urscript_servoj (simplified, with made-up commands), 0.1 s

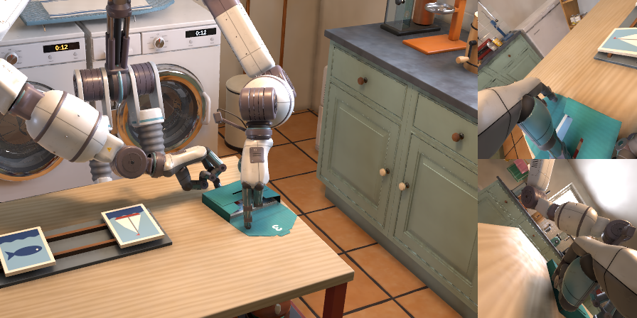R joints 92 36 -119 97 38 24 7, 591 87 26, 27 62 -74, -18 79 59, 0, tips 30 55 100, 26 59 153, 8 54 93. L joints 46 24 -31 99 29 -85 16, 709 126 31, -16 5 -99, -94 29 17, 78, tips 15 10 152, 30 -122 155, 9 -54 83. Torso joints 522. Base. Camera 2025 -499 937, -80 36 -47, 39 92 4
right: servoj([1.5990, 0.6273, -2.0770, 1.7011, 0.6638, 0.4189, 0.1212])
right: rq_move(255)
right: set_thumb([0.030, 0.055, 0.100])
right: set_index([0.026, 0.059, 0.153])
right: set_middle([0.008, 0.054, 0.093])
left: servoj([0.7957, 0.4170, -0.5357, 1.7297, 0.4986, -1.4833, 0.2768])
left: rq_move(88)
left: set_thumb([0.015, 0.010, 0.152])
left: set_index([0.030, -0.122, 0.155])
left: set_middle([0.009, -0.054, 0.083])
set_torso([0.522])
set_base([0.000, 0.000, 0.0000])

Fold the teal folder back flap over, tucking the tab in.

right: servoj([1.6171, 0.6365, -2.0828, 1.7205, 0.6643, 0.4107, 0.1358])
right: set_thumb([0.030, 0.055, 0.099])
right: set_index([0.026, 0.058, 0.153])
left: servoj([0.7921, 0.4183, -0.5366, 1.7290, 0.4973, -1.4819, 0.2766])
left: rq_move(92)
left: set_thumb([0.014, 0.009, 0.153])
left: set_index([0.029, -0.119, 0.155])
